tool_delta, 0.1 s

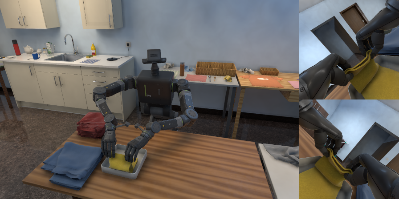R -222 741 866, 5 84 -54, 7 -55 -84, 0, tips 17 38 124, 23 53 126, 4 51 124, -12 47 122, -27 49 110. L -127 741 836, -35 84 -42, 53 55 65, 0, tips 16 -41 123, 21 -57 125, 4 -56 125, -12 -51 122, -28 -53 109. Base. Camera 843, -1 42 91, 100 2 0

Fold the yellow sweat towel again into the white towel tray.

R500498499500500500500t500524490i497485493m500495497r500500500l500500500 L500503499500499499499t502478490i499515494m500505498l500500500 B500500500
